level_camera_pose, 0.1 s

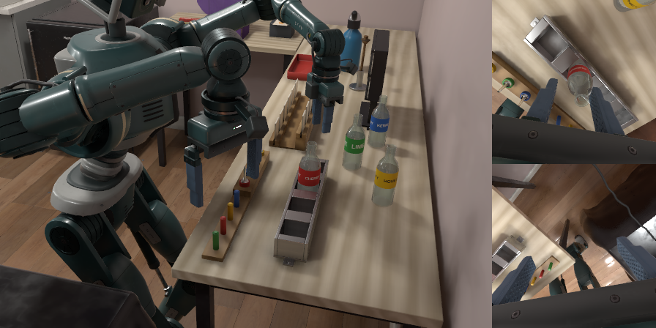R -24 429 692, 0 100 0, -71 0 -71, 110. L 201 557 1194, 0 100 0, 34 0 -94, 44. Base. Camera 773, 1 49 87, 100 -2 0
R494607423500600500429500429110 L550639548500600500534500406044 B500500500

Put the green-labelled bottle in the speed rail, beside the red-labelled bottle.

L558640559500600500529500404044
